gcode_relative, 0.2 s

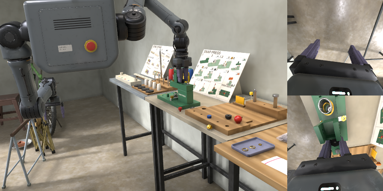R 263 -536 950, 0 0 -100, 22 -98 0, 29. L 470 219 760, 0 0 -100, 0 100 0, 94. Base. Camera -1126 -71 1268, 95 -16 -26, -19 -98 -7

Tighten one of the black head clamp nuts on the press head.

T1 G91 G1 X0.0 Y0.5 Z-0.1 A-0.2 B0.5 C-19.2 S0.0
